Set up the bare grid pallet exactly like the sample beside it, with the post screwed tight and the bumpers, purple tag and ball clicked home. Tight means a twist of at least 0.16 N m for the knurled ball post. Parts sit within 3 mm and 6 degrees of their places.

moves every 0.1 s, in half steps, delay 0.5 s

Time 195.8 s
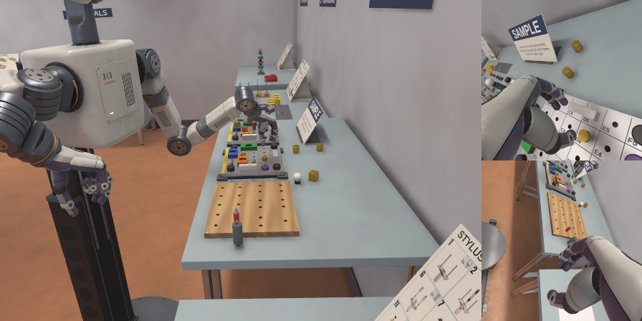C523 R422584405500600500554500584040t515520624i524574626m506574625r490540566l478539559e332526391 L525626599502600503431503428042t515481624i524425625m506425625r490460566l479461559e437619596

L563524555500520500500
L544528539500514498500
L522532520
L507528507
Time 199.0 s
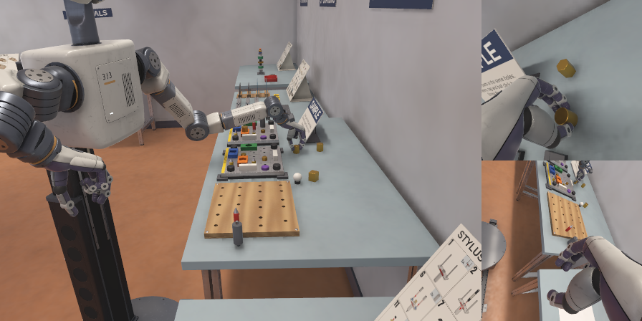C523 R422584405500600500554500584040t515520624i524574626m506574625r490540566l478539559e332526391 L553645624500600501412500452020t515469624i524435625m506435625r490459558l478459553e450610605

L409460504500502500500
L401470504
L397480505e412514520
L397486505500500500500
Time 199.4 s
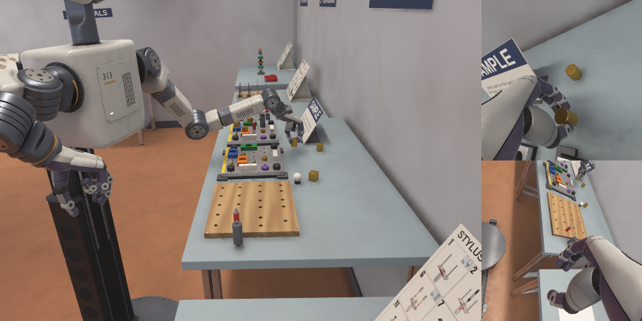C523 R422584405500600501554500584040t515520624i524574626m506574625r490540566l478539559e332526391 L548634624500600501412501452020t515469624i524435625m506435625r490458557l478458551e447609608

L395492505
L397496505
L405508505
L423522504
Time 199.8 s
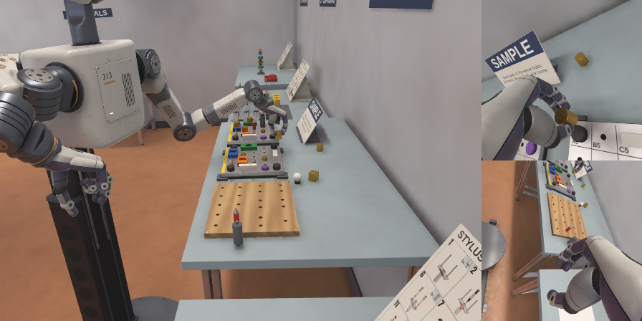C523 R422584405500600501554500584040t515520624i524574626m506574625r490540566l478539559e332526391 L529627625501600501412501453019t515469624i524435625m506435625r490458556l478458551e431612612

L450530503
L478532500
L494524501
L500512500
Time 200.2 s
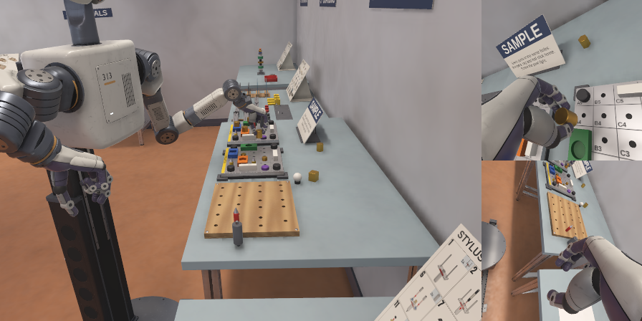C523 R422584405500600501554500584040t515520624i524574626m506574625r490540566l478539559e332526391 L509627625501600502412502453020t515469624i524435625m506435625r490458556l478458551e412615611

L500502500
hold
hold
L500502500498500498500
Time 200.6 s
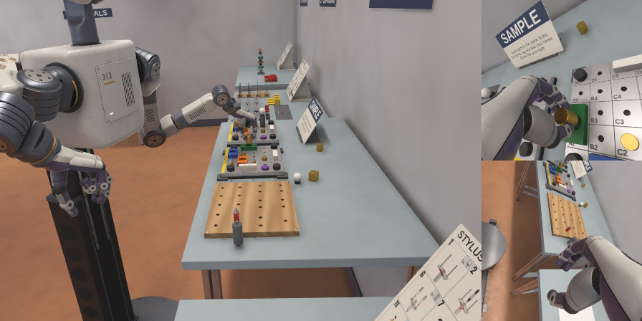C523 R422584405500600500554500584040t515520624i524574626m506574625r490540566l478539559e332526391 L502633625501600501412501453020t515469624i524435625m506435625r490458556l478458551e403616607

L498506500
L496508501498500498500
hold
L498502500
hold
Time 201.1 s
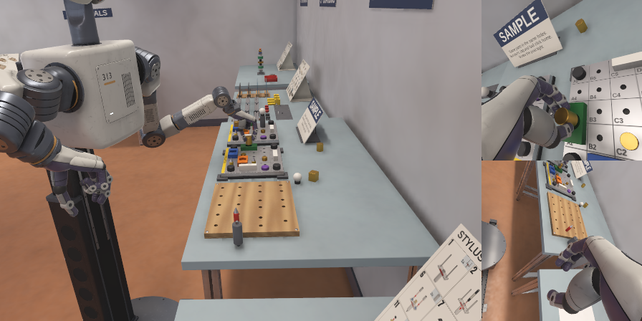C523 R422584405500600500554500584040t515520624i524574626m506574625r490540566l478539559e332526391 L502633625501600501412501453019t515469624i524435625m506435625r490458556l478458551e403616607

L500502500
L500502500
L500502500
L500502500
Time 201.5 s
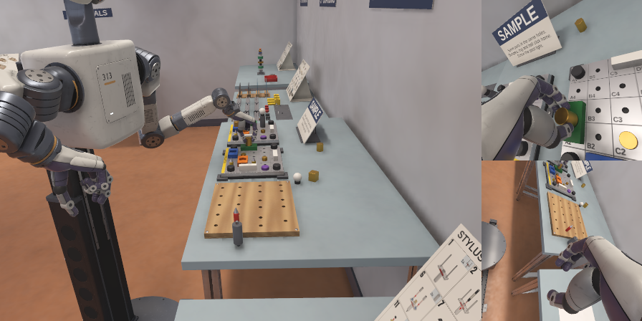C523 R422584405500600500554500584040t515520624i524574626m506574625r490540566l478539559e332526391 L501634625502600500412502453019t515469624i524435625m506435625r490458556l478458551e402616607

hold
L500502500
L500504500
L500508500
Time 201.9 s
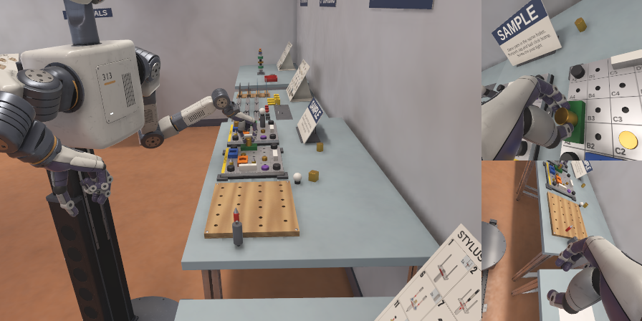C523 R422584405500600500554500584040t515520624i524574626m506574625r490540566l478539559e332526391 L501635626502600500412502453019t515469624i524435625m506435625r490458556l478458551e402616606

L500510500
L500508500
hold
hold
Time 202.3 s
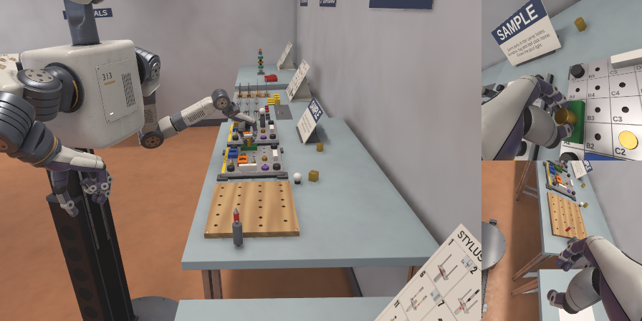C523 R422584405500600500554500584040t515520624i524574626m506574625r490540566l478539559e332526391 L501636626502600500412502453019t515469624i524435625m506435625r490458556l478458551e402616606

Lt501481494i498511497m500509497r500499500
L500500500t500495499i500503499m500502499r500499500
Lt500502500i500499500m500499500r500501500
Lt500503500i500496500m500497500r500501500
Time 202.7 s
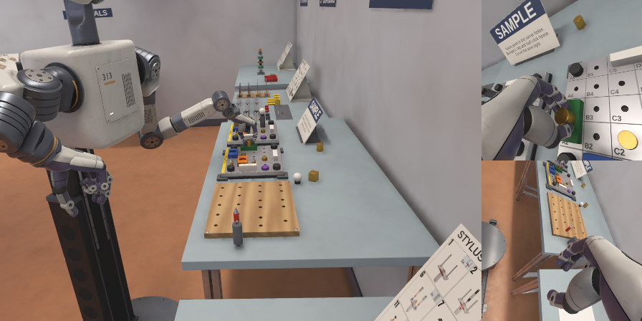C523 R422584405500600500554500584040t515520624i524574626m506574625r490540566l478539559e332526391 L502637626502600500412502453019t515469624i524435625m506435625r490458556l478458551e401616606

Lt500507500i500494500m500494500r500501501l500500501
Lt500508500i500493500m500492500r500501504l500501503
Lt500505500i500496500m500496500l501503504
L500494500i499499500r500501507l500501504
L500478500m500501500l500500502
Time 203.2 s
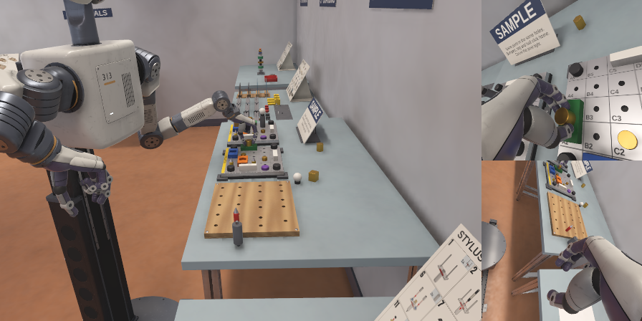C523 R422584405500600500554500584040t515520624i524574626m506574625r490540566l478539559e332526391 L502637626502600500412502453023t515472624i524434626m506433625r490458556l478458551e401616606

L505462493500504500500r500500504l501500502
L521458472500512500500r500500502l501500502
L540464450500524502500t500503500i500497500m500497500
L556474431500532502500r500500501l500500502
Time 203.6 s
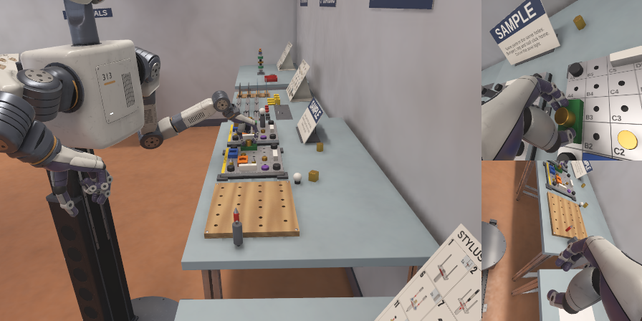C523 R422584405500600500554500584040t515520624i524574626m506574625r490540566l478539559e332526391 L501637626502600500412502453037t515479624i524427626m506426625r490459560l478461554e401616606

L563484421500536502500
L566492417500538500500
L566494417500538500500l500500501
L566496417500538500500
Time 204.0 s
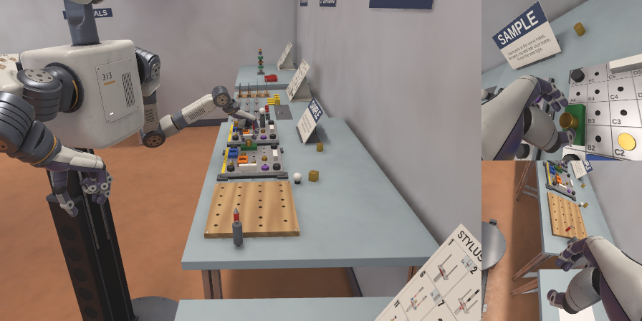C523 R422584405500600500554500584040t515520624i524574626m506574625r490540566l478539559e332526391 L504630622502600500409502458037t515479624i523427625m506427625r490460565l479460557e407615609

L566496419500536500500
L568500416498538500500
L566500417498538498500
L566502417500538498500
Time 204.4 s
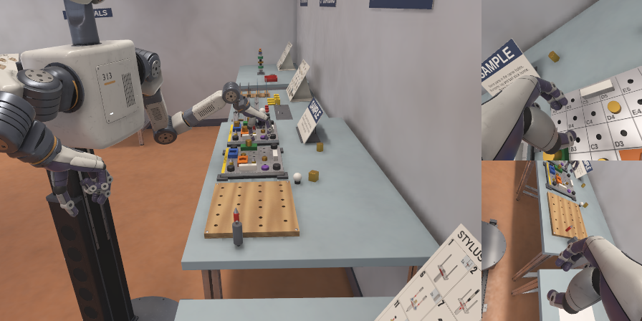C523 R422584405500600500554500584040t515520624i524574626m506574625r490540566l478539559e332526391 L517627606501600500402501482043t515482624i524425626m506424625r490460566l478460559e421614612

L566504417500538498500
L566504417500538500500
L566506417500538500500
L566510417498538500500
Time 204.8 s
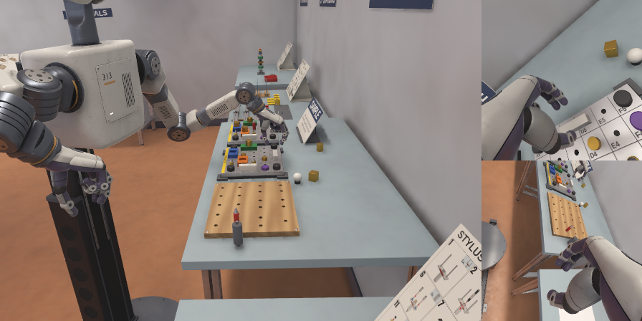C523 R422584405500600500554500584040t515520624i524574626m506574625r490540566l478539559e332526391 L531627590500600500400500509043t515482624i524425626m506424625r490460566l478460559e436611611

L564514419498536500500
L558518426498532498500
L546520441500526498500
L526526465500516498500
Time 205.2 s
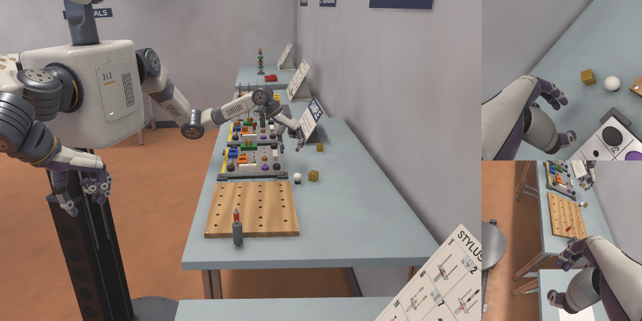C523 R422584405500600500554500584040t515520624i524574626m506574625r490540566l478539559e332526391 L545627573500600501406500535043t515482624i524425626m506424625r490460566l478460559e453608606

L512526486
L501518496
hold
hold
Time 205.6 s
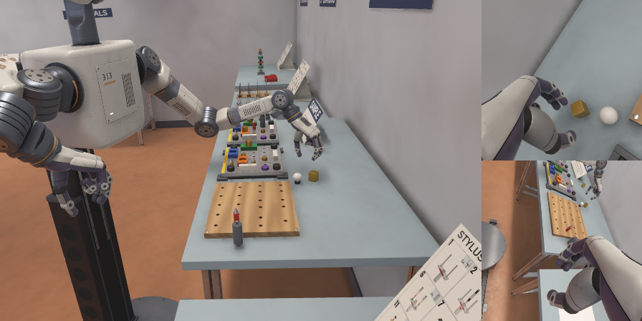C523 R422584405500600500554500584040t515520624i524574626m506574625r490540566l478539559e332526391 L557631558499600500418499557043t515482624i524425626m506424625r490460566l478460559e466604596

L500504502
L500526502500502500500
L501548504500504500500t500496500i500504500m500504500
L500554502t501493499i500504499m500504499r500500499
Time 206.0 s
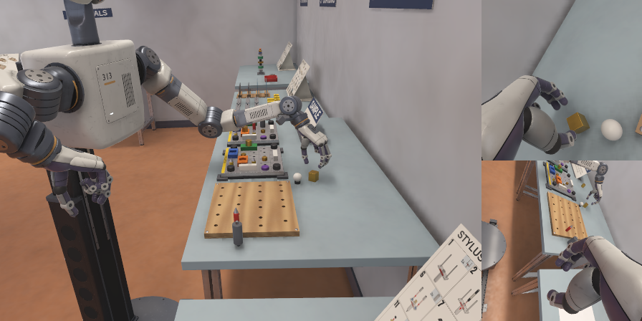C523 R422584405500600500554500584040t515520624i524574626m506574625r490540566l478539559e332526391 L560635554500600500420500561043t515482624i524425626m506424625r490460566l478460559e466604594

L502544502t500497500i500503500m500503500r501500500
L500526500t501491499i500505499m500504499r500500499l501500499
Lt500502500i500499500m500499500r500500501l501501500
Lt500492498i500504499m500504499r500500499l500500499
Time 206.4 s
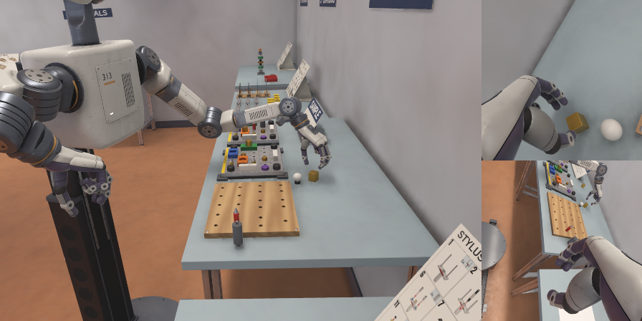C523 R422584405500600501554500584040t515520624i524574626m506574625r490540566l478539559e332526391 L560638555500600500421500561043t515482624i524425626m506424625r490460566l478460559e466605594

Lt499504501i500504501m500505501r500500501l500500501
Li500510501m500510501
Lt500499500i500499500m500499500
Lt502484496i499503498m500503497r500500497l500500498
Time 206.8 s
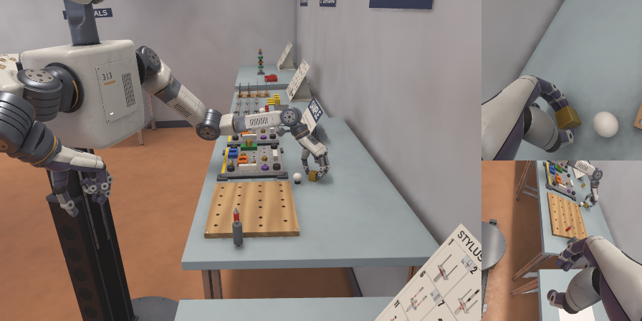C523 R422584405500600500554500584040t515520624i524574626m506574625r490540566l478539559e332526391 L560645555500600500421500562029t516474624i524431625m506430625r490460566l479461559e465606593

Lt503472491i498507496m500507495
Lt503473491i498512496m500511495r500500497l501500497
Lt502474491i499515495m500514495r500500497l501499497
Lr500500497
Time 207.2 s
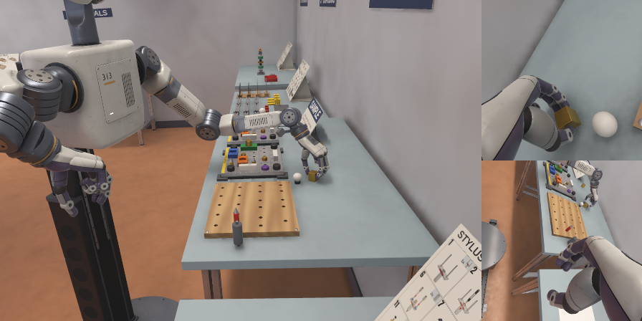C523 R422584405500600500554500584040t515520624i524574626m506574625r490540566l478539559e332526391 L560645555500600500421500562027t515477624i524436626m506436626r490460566l479461560e465606593

Lr500500497l500500498
Lt502473490r500500497l500500498
hold
Li498514496r500499497l500499498
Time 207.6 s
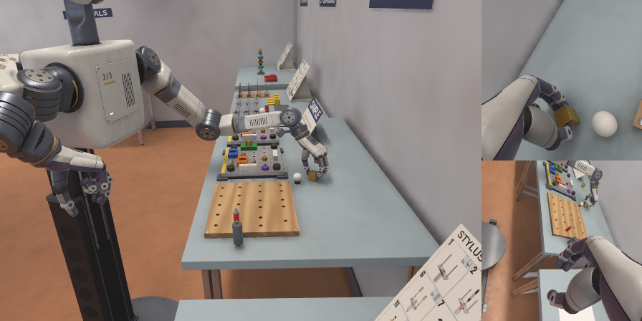C523 R422584405500600500554500584040t515520624i524574626m506574625r490540566l478539559e332526391 L560646555500600500421500562023t516471623i523433625m506434624r490460563l479461557e465606593

L500488500
L500470500
L489450508498498500500r499499499l500499499
L470438524498492500500
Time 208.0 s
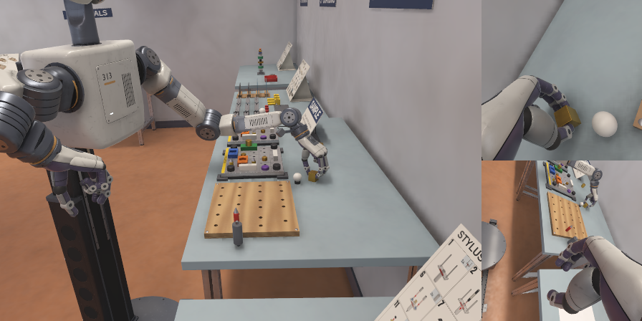C523 R422584405500600500554500584040t515520624i524574626m506574625r490540566l478539559e332526391 L560645555500600500421500562022t515471624i524434625m507434624r491460559l479460554e465606593

L445444543500486500500e457510542
L427456554500482500500r500498499
L416468562500480500500
L413474567500480500500
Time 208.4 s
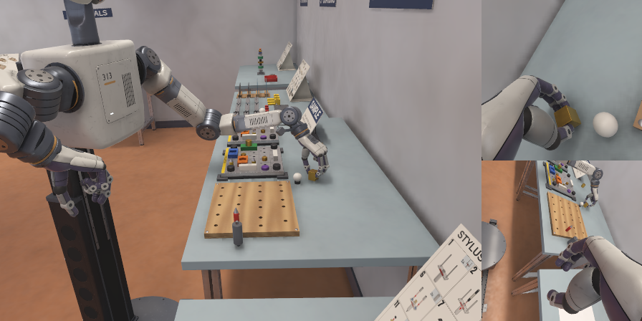C523 R422584405500600500554500584040t515520624i524574626m506574625r490540566l478539559e332526391 L560642555500600500421500562023t515471624i524434625m507434624r491459557l479459552e465605595

L411480567500480502500
L411484567500478502500
L411486567500478502500e405508538
L411488567500478502500
